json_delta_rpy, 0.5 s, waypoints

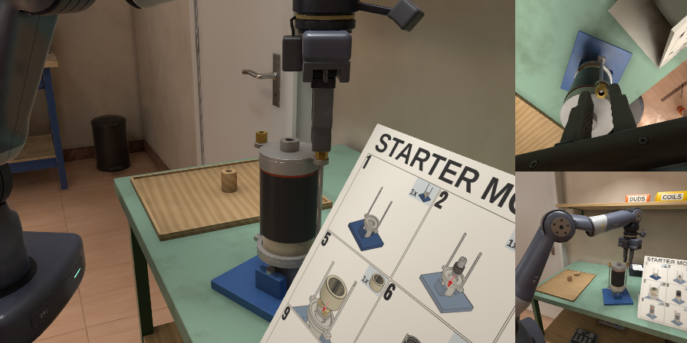R 601 -105 232, 0 0 -100, 1 -100 0, 21. Camera 577 -656 394, -9 93 -35, 100 9 -1

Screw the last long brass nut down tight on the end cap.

{"arm": {"position": {"x": -17.3, "y": 13.6, "z": 12.4}, "rotation": {"roll": 0.0, "pitch": 0.1, "yaw": 15.2}}}
